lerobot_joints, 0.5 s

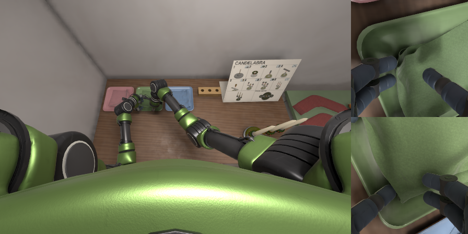R joints -36 23 67 26 -96 48, 513 146 39, 33 15 -93, 92 -27 28, 30, tips 0 -24 146, 12 23 147, -12 23 146. L joints 12 -11 103 36 -43 136, 513 248 39, 29 -8 -95, 91 -27 30, 29, tips 0 24 146, 12 -22 146, -12 -23 147. Torso joints 651. Base. Head 0 69. Camera 89 1 871, 36 0 -93, 0 -100 0
{"right_j1.pos": -36.5, "right_j2.pos": 23.4, "right_j3.pos": 66.8, "right_j4.pos": 26.0, "right_j5.pos": -95.9, "right_j6.pos": 47.7, "right_grip.pos": 24, "right_thumb_x.pos": 0.0, "right_thumb_y.pos": -24.1, "right_thumb_z.pos": 145.9, "right_index_x.pos": 11.5, "right_index_y.pos": 22.5, "right_index_z.pos": 146.5, "right_middle_x.pos": -11.5, "right_middle_y.pos": 22.8, "right_middle_z.pos": 146.4, "left_j1.pos": 11.9, "left_j2.pos": -11.2, "left_j3.pos": 103.0, "left_j4.pos": 35.7, "left_j5.pos": -43.1, "left_j6.pos": 135.8, "left_grip.pos": 23, "left_thumb_x.pos": 0.0, "left_thumb_y.pos": 23.9, "left_thumb_z.pos": 145.7, "left_index_x.pos": 11.5, "left_index_y.pos": -22.4, "left_index_z.pos": 146.5, "left_middle_x.pos": -11.5, "left_middle_y.pos": -22.8, "left_middle_z.pos": 146.8, "t1.pos": 651.5, "forward.pos": 0.0, "left.pos": 0.0, "turn_left.pos": 0.0, "pan.pos": -0.1, "tilt.pos": 68.7}

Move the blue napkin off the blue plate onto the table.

{"right_j1.pos": -37.2, "right_j2.pos": 21.9, "right_j3.pos": 69.5, "right_j4.pos": 26.1, "right_j5.pos": -96.6, "right_j6.pos": 48.9, "right_grip.pos": 24, "right_thumb_x.pos": 0.0, "right_thumb_y.pos": -24.0, "right_thumb_z.pos": 146.0, "right_index_x.pos": 11.5, "right_index_y.pos": 22.9, "right_index_z.pos": 146.2, "right_middle_x.pos": -11.5, "right_middle_y.pos": 23.7, "right_middle_z.pos": 146.8, "left_j1.pos": 12.3, "left_j2.pos": -12.7, "left_j3.pos": 104.7, "left_j4.pos": 36.0, "left_j5.pos": -43.6, "left_j6.pos": 135.4, "left_grip.pos": 23, "left_thumb_x.pos": 0.0, "left_thumb_y.pos": 23.6, "left_thumb_z.pos": 145.6, "left_index_x.pos": 11.5, "left_index_y.pos": -22.5, "left_index_z.pos": 145.8, "left_middle_x.pos": -11.5, "left_middle_y.pos": -22.2, "left_middle_z.pos": 146.7, "t1.pos": 651.5, "forward.pos": 0.0, "left.pos": -0.2, "turn_left.pos": 0.0, "pan.pos": -0.1, "tilt.pos": 68.7}
